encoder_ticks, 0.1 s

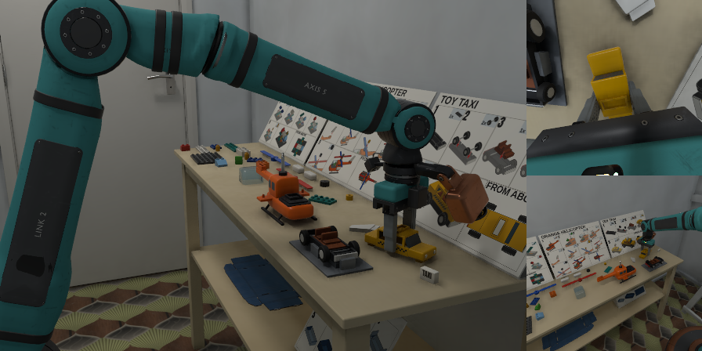R joints 8 12 100 0 67 62, 752 -101 821, 1 0 -100, 94 33 1, 45. Camera 162 -875 1202, 36 90 -26, 92 -38 -2
2144,2186,3185,2051,2815,2756,45

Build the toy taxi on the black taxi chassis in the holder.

2141,2172,3170,2046,2848,2775,36
